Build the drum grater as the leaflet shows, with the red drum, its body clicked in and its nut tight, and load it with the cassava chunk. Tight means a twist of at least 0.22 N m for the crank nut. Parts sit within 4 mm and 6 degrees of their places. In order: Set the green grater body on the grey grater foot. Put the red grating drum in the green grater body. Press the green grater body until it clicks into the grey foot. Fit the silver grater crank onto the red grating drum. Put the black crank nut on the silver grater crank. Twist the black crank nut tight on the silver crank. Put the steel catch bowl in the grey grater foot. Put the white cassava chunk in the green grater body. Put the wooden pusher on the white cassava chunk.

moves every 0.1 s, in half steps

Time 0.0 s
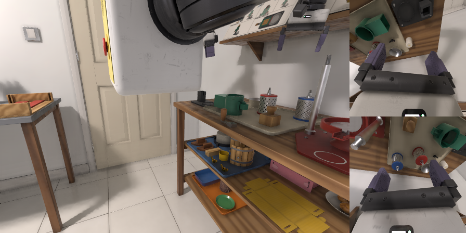C516 R602484394498599514421490561094e599441306 L547482485515599503510495599094e474476511

R500500500500500500486
R495504498
R486512498503500501500
R480516496
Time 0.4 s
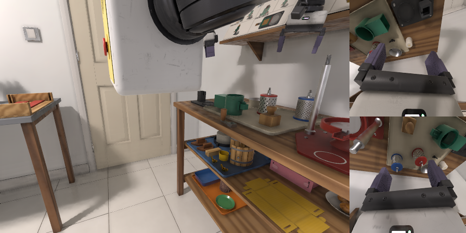C516 R600485394498599515421489561081e599442305 L547482485515599503510495599094e474476511

R479516495503500501500
R479516495
R480518496503500501500
R486512498
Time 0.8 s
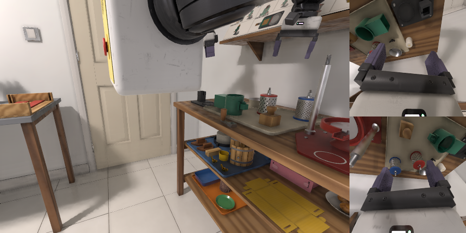C516 R596489393498599517421488561080e600443303 L547482485515599503510495599094e474476511

hold
R497500499
R500500500
hold
R500498500 L500498500
R500490500e499488498 L500490500e500490500
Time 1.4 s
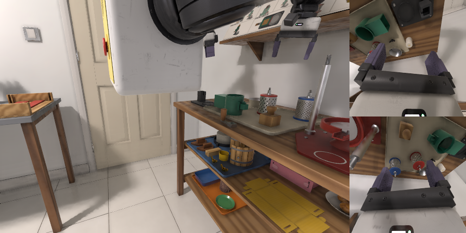C516 R595489392498599517421488560080e600443303 L547482485515599503510495599094e474476511

R500478500e499476498 L500478500e500478500
R500468500e499466498 L500468500e500466500
R500460500e499462498 L500458500e502462499
R500454500e499460498 L500454500e504460500
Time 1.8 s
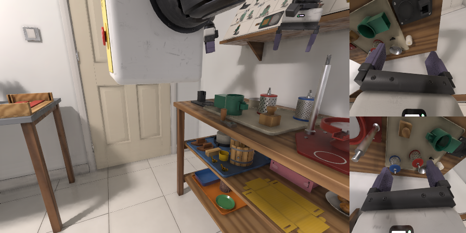C516 R595482392498598517421488560080e599437303 L547475485515599503510495599094e474469511

R500458500e500462500 L500458500e502462499
R500458500e500460500 L500460500e502462499
R500458500e500460500 L500460500e500460500
R500462500e500462500 L500462500e500460500
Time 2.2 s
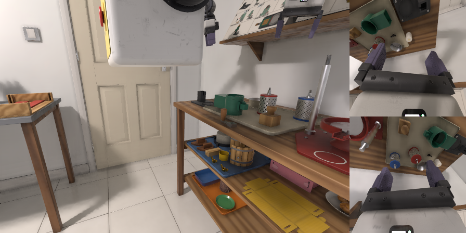C516 R595474392498598517421488560080e599428303 L547467485515599503510495599094e474460511

R500466500e500464500 L500464500e498464501
R500466500e500464500 L500466500e500464500
R500464500e500464500 L500464500e500464500
R500464500e500464500 L500464500e500464500
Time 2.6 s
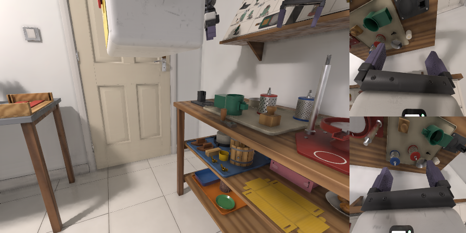C516 R595465392498599517421488560080e599420303 L547458485515599503510495599094e474452511

R500464500e500464500 L500464500e500464500
R500464500e500464500 L500464500e500464500
R500464500e502464499 L500464500e500464500
R500462500e502460499 L500462500e500460500
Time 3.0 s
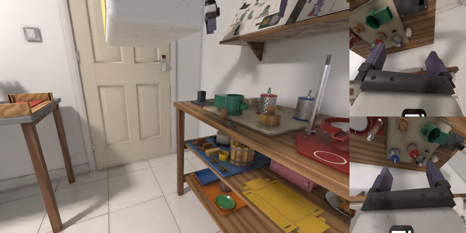C516 R595457392498599517421488560080e599412303 L547450485515599503510495599094e474444511

R500458500e500456500 L500458500e500456500
R500458500e499458498 L500458500e500458500
R500460500e500462500 L500460500e500460500
R500462500e500462500 L500462500e500462500
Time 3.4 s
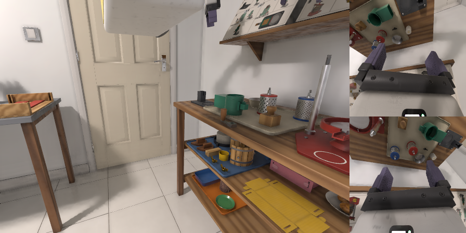C516 R595448392498599517421488560080e599403303 L547441485515599503510495599094e474435511

R500462500e500462500 L500462500e500462500
R500462500e500462500 L500462500e500462500
R500464500e500462500 L500464500e500462500
R500470500e502464499 L500470500e497464499
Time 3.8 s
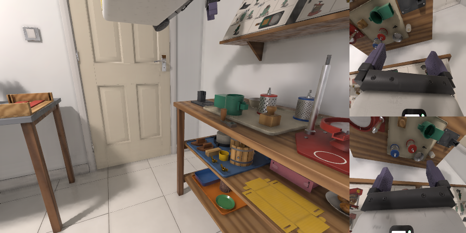C516 R595440392498599517421488560080e599395303 L547432485515599503510495599094e474427511

R500478500e502472499 L500478500e496470500
R500490500e502486499
hold
L500498500
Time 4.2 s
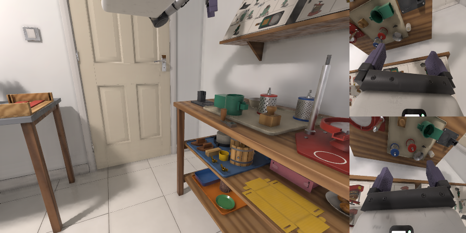C516 R595437392498599517421488560080e600391303 L547430485515599503510495599094e473423511

hold
hold
hold
B500506507
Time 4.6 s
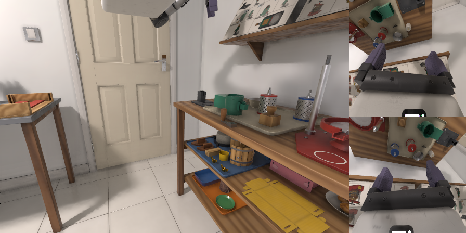C516 R595437392498599517421488560080e600391303 L547430485515599503510495599094e473423511

B500520522
B500535538
B502545548
R496500506 B503545548
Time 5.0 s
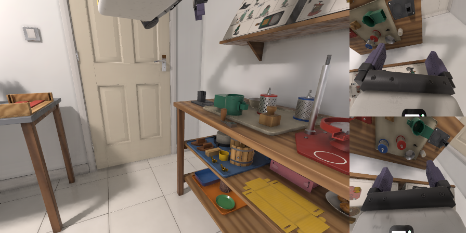C516 R586437416496598517416487552080e600391327 L529430503515599505500495600094e454423522

B503535538
B503517520
hold
hold
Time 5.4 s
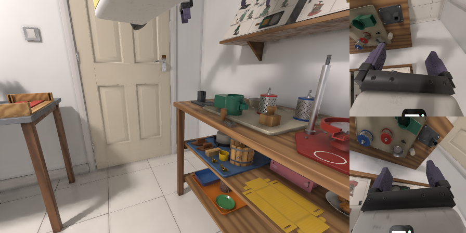C516 R579437434495599516412488546080e599391346 L516429517515599506493495600094e439423529

hold
hold
hold
hold
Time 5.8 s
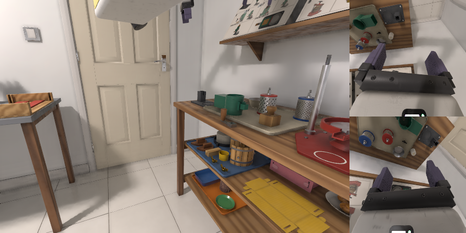C516 R580437433495599516412488546080e599391345 L516429516515599506493495600094e439423528

hold
hold
R487512496503500501500 L503508501487506497500e488496499
R472526489506500504500 L505520497472512494500e472494498
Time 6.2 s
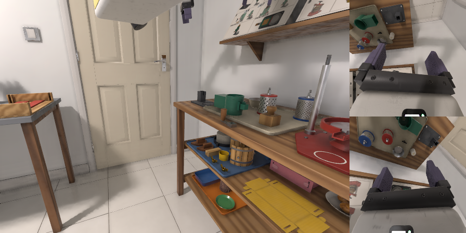C516 R579438432495598517412487546080e599391345 L517430516515599502495499600094e438423528

R453542488513498518500 L505532497460516491500
R442552487523496533500 L508538498449516488500
R444550490532496546500 L513542496439514486500
R448544495537498555500 L514546493432510485500
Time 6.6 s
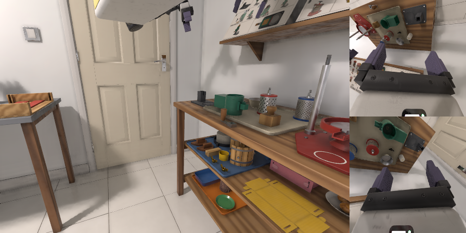C516 R567448430473591532417461540080e602404336 L519438515522591464508536593094e433426528

R453540501539502561500 L518546491429502484500
R457540504539508561500 L519544493428494487500
R465540506538514562500 L521542494429486488500
R470542511535520561500 L525542492432480489500
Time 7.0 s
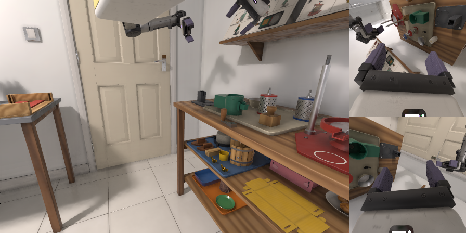C516 R558456430441558556446420526080e602429324 L523448513532556424512577562094e430435526

R476544514530528559500 L527542491436472492500
R482544518525534559500 L528542493438466497500
R490546521520540557500 L527542495441462503500
R494548523513544554500 L527542495445456505500
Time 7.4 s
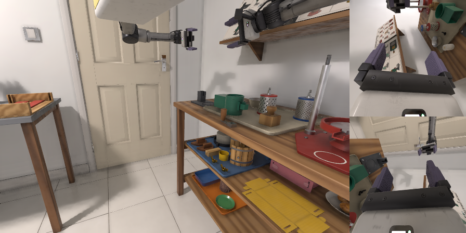C516 R554465433439523576486403518080e594454317 L528456512551521416505596527094e427445523

R497550526505548551500 L527542495449452510500
R504554530498552550500 L526542498454450514500
R509554531489554546500 L525544501458448519500
R511556530480554541500e509498531 L521546503461446524500
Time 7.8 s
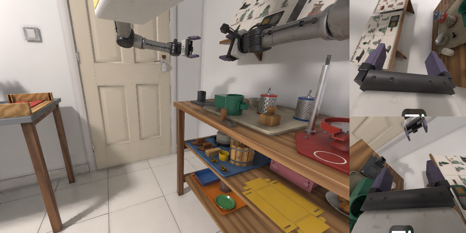C516 R554477440471503596533407513080e586468316 L535466512580497441493599485094e420451519

R514556529472554538500e525478550 L519548502465446529500
R516558528463552534500e528474564 L514548502467448532500
R515558526456548529500e527470576 L509550504470450538500
R513560522451544527500 L503554505471452541500
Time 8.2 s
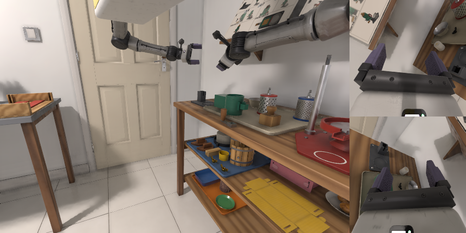C516 R557490446506526597562423517080e591464329 L538478512597508476481587455094e415452516

R514558520445540523500 L499556507473454545500
R512556514441536521500 L493558508475458548500
R511554513438532520500 L486558512477462552500
R510552511436528519500 L479560511476466555500
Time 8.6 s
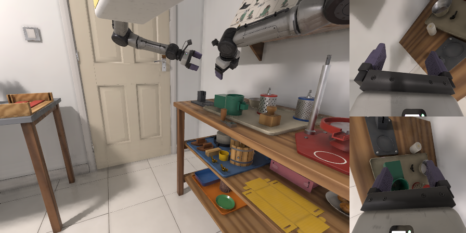C516 R560503449522565573579444526080e594457348 L536490514591540502472567432094e417446519

R508548507433524518500 L471562510473470558500
R504546503430520517500 L467564510472474561500
R503544501430514517500 L462564508472480561500
R500540500433510518500 L459562507470484560500
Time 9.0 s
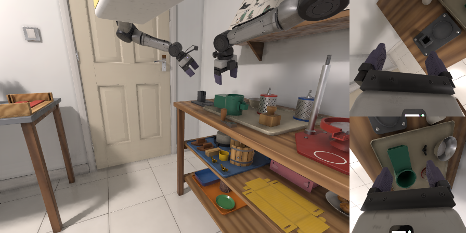C516 R562513450520594528589470536080e591451368 L529504516564576506464537414094e423441523

R499532498441508516500 L462554505471488555500
R499526498451504513500 L466544504473494545500
R499520498462502513500 L473532500479496533500
R497514499471502510500 L480522501485498523500
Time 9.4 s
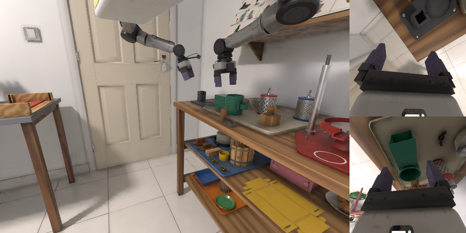C516 R562519450510599490592495539080e585451381 L522514517535593492462506408094e429442524

R499508498482500504500 L489514501491500513500
R502504499492500502500 L494506501496500506500
R502502499e499494507 L497502499
hold
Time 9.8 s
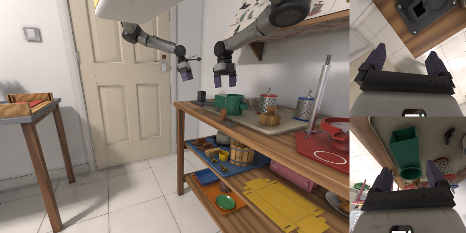C516 R562520450508598481592500539080e583451385 L520516517529595488462500408094e430443524

R500500500500500500500
hold
hold
R496514506
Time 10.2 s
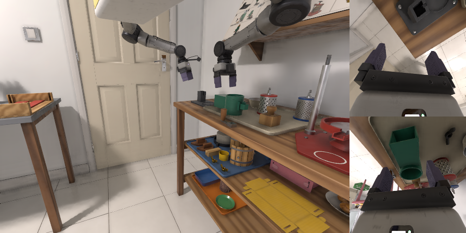C516 R562520450508598481592500539080e583450385 L520516517529595488462500408094e430443524

R495530512499498498500
R491550513
R493566513500498500500
R497568504
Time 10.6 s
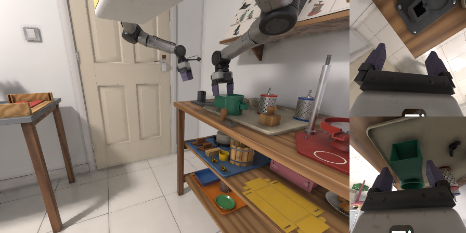C516 R560532453508598480592500540080e578456388 L520516517529595488462500408094e430443524

R501556497
R502540495
R503526496
R501512497
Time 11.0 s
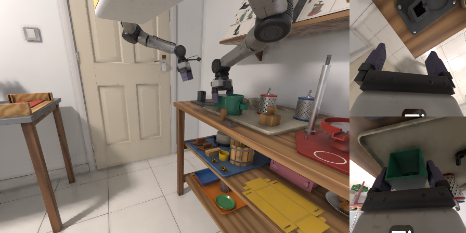C516 R560540452508598481592500540080e574461388 L520516517529595488462500408094e430443524

hold
hold
R502500499500500500460
R500500500500500500460
R500500500500500500460
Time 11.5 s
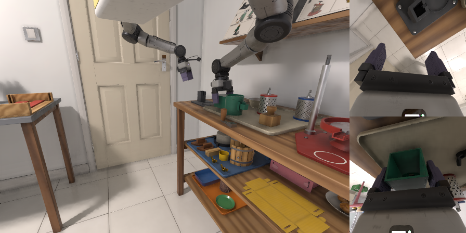C516 R560540452508598481592500540080e574462388 L520516517529595488462500408094e430443524

hold
R500500500500500500460
R500500500500500500460
R500498500500500500490
R500490500500500500490
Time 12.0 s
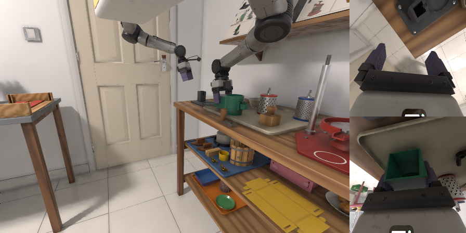C516 R560540452508598481591500540063e574462388 L520516517529595488462500408094e430443524

R500478500500500500490
R501462502
R503452501e519470502 L503500501
R503458501
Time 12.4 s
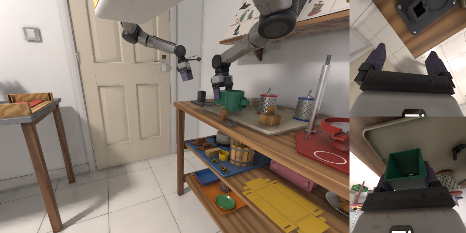C516 R560534452508598482591500540063e577458387 L520516517529595488462500408094e430443524

R502472499
hold
R498496501
hold
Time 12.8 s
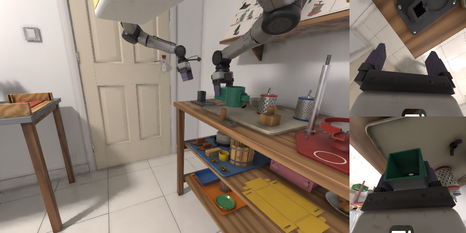C516 R560530452508598482591500540063e579456387 L520516517529595488462500408094e430443524

R501496502497500499500
hold
R501496502
R499488507506498504500
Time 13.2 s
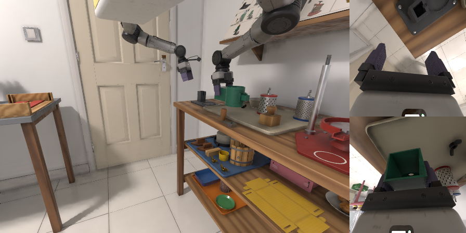C516 R560530452508598481591500540063e579456387 L520516517529595488462500408094e430443524

R500476518518496509500
R502460530532494520500
R499446543546494529500
R493442548553494534500
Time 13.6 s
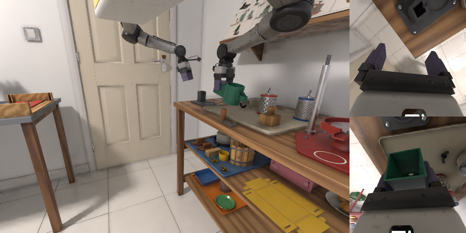C516 R560522458494600505590503544063e584455380 L520516517529595488462500408094e430443524

R487444549556494537500e520518445
R479448551558496536500e508530449
R472454552558500536500e495542455
R468464552560504535500e483556462
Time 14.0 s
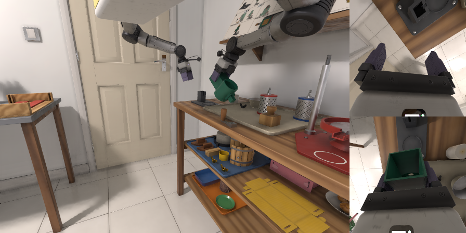C516 R556512469468583545587507549063e586462369 L520516517529595488462500408094e430443524

R467470555562508534500e469568469
R468474556562512529500e455572478
R473472558562516525500e445574488
R481468552557518521500e441568494
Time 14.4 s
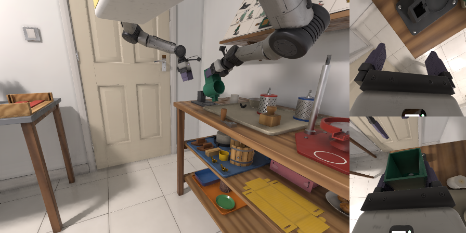C516 R549506482458545579589504545063e577477364 L520516517529595488462500408094e430443524

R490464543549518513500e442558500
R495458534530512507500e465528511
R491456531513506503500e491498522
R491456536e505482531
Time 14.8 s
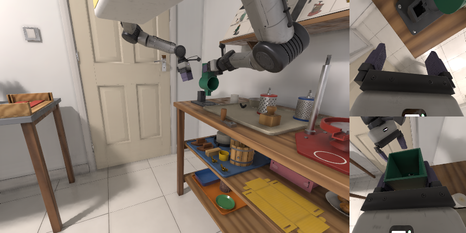C516 R547498489464522591593500537063e569484366 L520516517529595488462500408094e430443524

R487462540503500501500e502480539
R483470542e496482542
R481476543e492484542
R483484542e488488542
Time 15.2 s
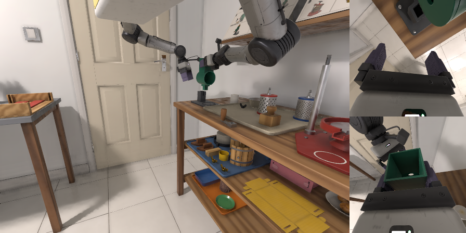C516 R544492497463521591593500537063e568480375 L520516517529595488462500408094e430443524

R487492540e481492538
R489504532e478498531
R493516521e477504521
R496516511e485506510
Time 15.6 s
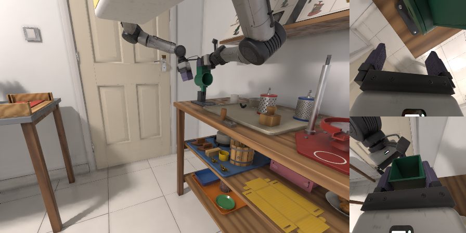C516 R541491506463520591593500538063e564479382 L520516517529595488462500408094e430443524

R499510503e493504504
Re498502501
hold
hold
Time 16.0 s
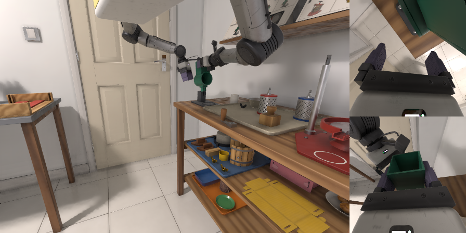C516 R540492506463520591593500537063e563480383 L520516517529595488462500408094e430443524

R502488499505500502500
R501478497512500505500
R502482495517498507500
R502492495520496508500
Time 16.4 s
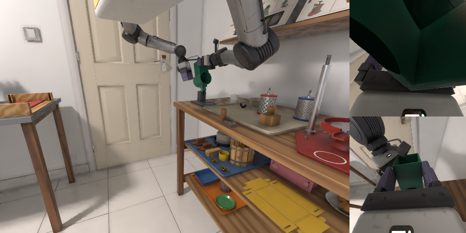C516 R541489505462511592592501538057e560483381 L520516517529595488462500408094e430443524

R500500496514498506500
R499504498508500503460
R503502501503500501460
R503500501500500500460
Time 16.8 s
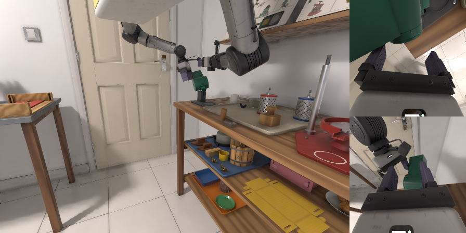C516 R541490505461505592592500539053e554488381 L520516517529595488462500408094e430443524

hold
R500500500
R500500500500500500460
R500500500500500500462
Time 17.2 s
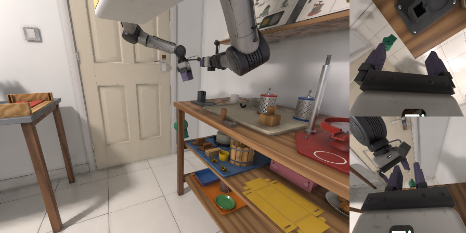C516 R541490505461505592592500539024e554487381 L520516517529595488462500408094e430443524

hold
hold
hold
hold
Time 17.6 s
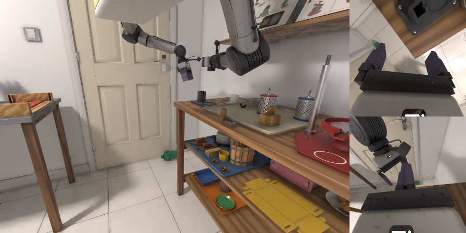C516 R541490505461505592592500539000e554487381 L520516517529595488462500408094e430443524

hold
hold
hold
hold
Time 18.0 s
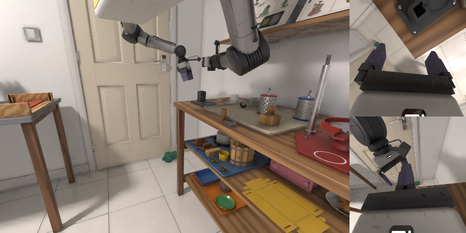C516 R541490505461505592592500539000e554487381 L520516517529595488462500408094e430443524

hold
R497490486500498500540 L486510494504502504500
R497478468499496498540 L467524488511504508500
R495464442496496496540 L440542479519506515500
